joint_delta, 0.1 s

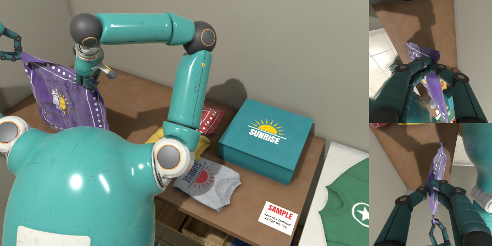R joints 164 44 -47 115 122 -103 -40, 245 30 338, 38 26 -89, -89 37 -28, 0, tips 0 -5 147, 12 7 148, -12 5 147. L joints 149 112 -51 116 -55 109 15, 350 324 337, 46 -20 -87, 67 -56 49, 0, tips 0 7 145, 12 -3 146, -12 -2 147. Torso joints 308. Base. Camera -488 -357 897, 73 12 -68, 16 -99 0

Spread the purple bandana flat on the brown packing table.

R467510496513496504488501t500518490i500483492m500488494 L475494485507486480494500t500486493i500511495m500513493
